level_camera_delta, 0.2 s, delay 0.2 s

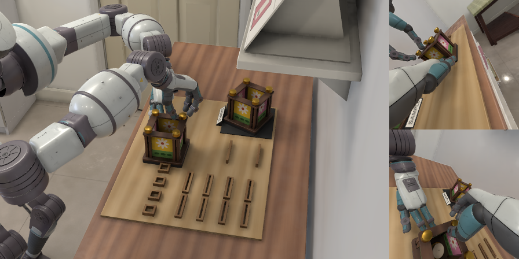R -40 972 1310, 2 100 2, 84 -3 54, 29, tips 22 33 153, 34 82 154, 9 82 155. L -89 1111 1450, 19 98 -3, -13 6 99, 36, tips 73 -128 92, 37 -178 118, 8 -190 125. Base. Camera 1114, 0 62 78, 100 0 0

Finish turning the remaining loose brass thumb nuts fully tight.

R502501499500500500501t500501500i500500500m500500500 L501509500506499502499t500500500i501501501m497501502 B500500500
